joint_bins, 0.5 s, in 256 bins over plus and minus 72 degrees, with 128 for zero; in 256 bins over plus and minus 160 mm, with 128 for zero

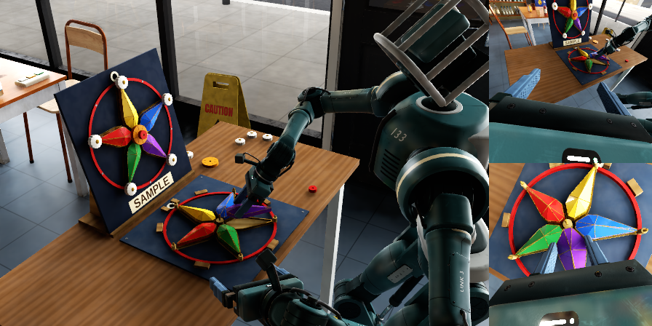R joints 70 35 -88 110 -142 74 71, 508 -86 69, 56 9 -82, 17 -98 1, 52. L joints 5 63 28 91 -59 85 -63, 437 422 289, 50 -79 -36, -87 -49 -13, 110. Torso joints 362. Base. Camera 361 1120 975, 9 -84 -53, -100 -10 -1

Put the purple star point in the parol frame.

127 127 127 127 126 127 129 112 128 128 128 128 128 128 128 255 128 128 128 128
